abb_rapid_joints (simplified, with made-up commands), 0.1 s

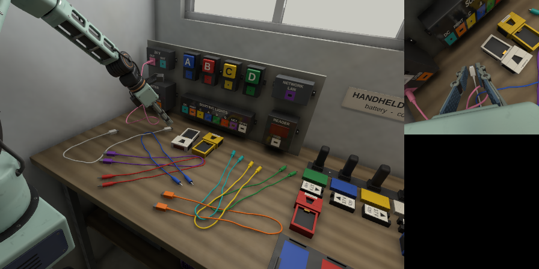R joints -53 57 -39 95 6 16 56, 649 151 857, 51 -26 -82, -46 -89 0, 25. Torso joints 363. Base. Camera -11 -394 1307, 75 42 -52, 53 -84 8
MoveAbsJ [-52.8,56.7,-39.2,95.3,6.1,16.3,56.2], v10, fine, tool0;
g_MoveTo 24.6;
Set_torso [363.3];
Set_base [0.0,0.0,0.0];

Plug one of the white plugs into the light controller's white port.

MoveAbsJ [-53.6,57.2,-39.5,95.6,6.5,16.3,57.0], v40, fine, tool0;
g_MoveTo 19.5;
